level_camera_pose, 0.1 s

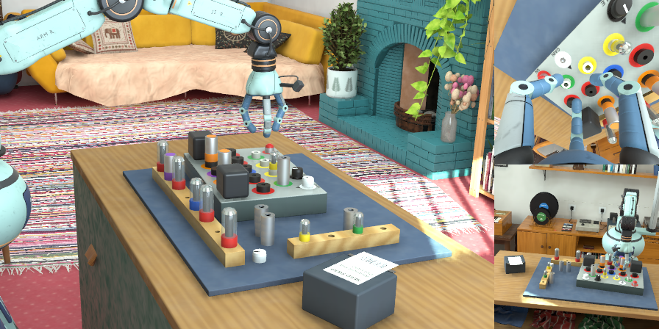R 52 496 1830, 4 100 1, -81 4 -58, 47, tips 0 -32 146, 28 15 146, -27 16 146. Base. Camera 646, 0 31 95, 100 -1 0
R513624708504600501419504442047t500500500i500500500m500500500 B500500500

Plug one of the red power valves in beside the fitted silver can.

R511623694503600501419503441047
